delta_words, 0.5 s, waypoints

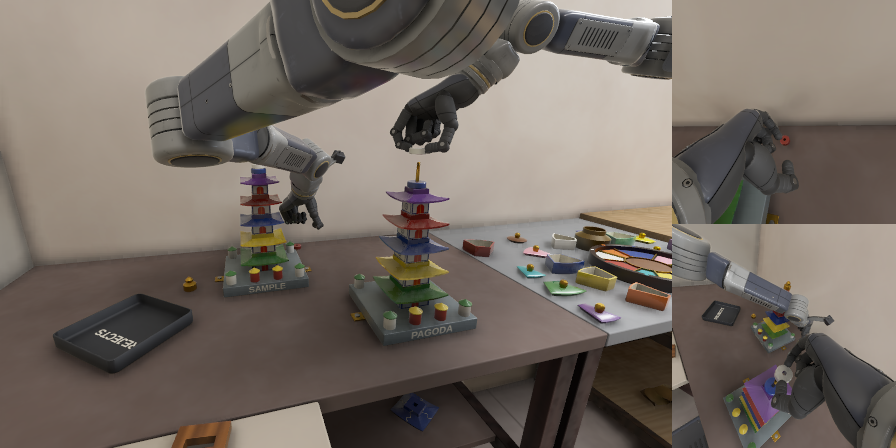R 136 44 548, -22 94 -26, -77 0 64, 12, tips 17 27 107, 17 65 108, 6 45 63, -10 42 56, -22 42 50. L -68 256 817, 25 94 23, 68 0 -73, 21, tips 17 -22 107, 17 -72 108, 7 -43 74, -10 -40 66, -21 -39 60. Camera 334, 0 29 96, 100 -1 0

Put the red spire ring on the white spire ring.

R down 3 near 9 ccw 1 close 12t502510496i502488494m500500500r499500501l500500500 L left 40 down 32 away 29 ccw 17 tipleft 1 open 1t500500500i500500500m500500500r500500500l500500500
